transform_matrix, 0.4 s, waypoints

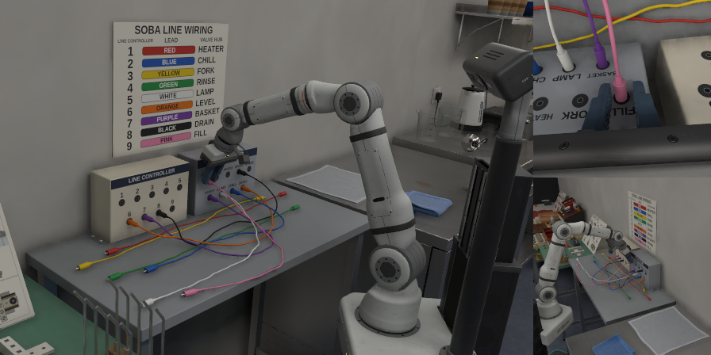R 555 -351 124, 31 -27 -91, 65 76 0, 23. Base. Camera 436 1271 681, -3 -95 -32, -100 0 9
matrix: -0.694 0.651 0.309 0.555 0.594 0.759 -0.265 -0.351 -0.407 -0.001 -0.913 0.124; gripper: 0.023
base: 0.000 0.000 0.000

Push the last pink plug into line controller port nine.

matrix: -0.774 0.529 0.347 0.543 0.482 0.848 -0.218 -0.274 -0.410 -0.001 -0.912 0.148
base: 0.000 0.000 0.001
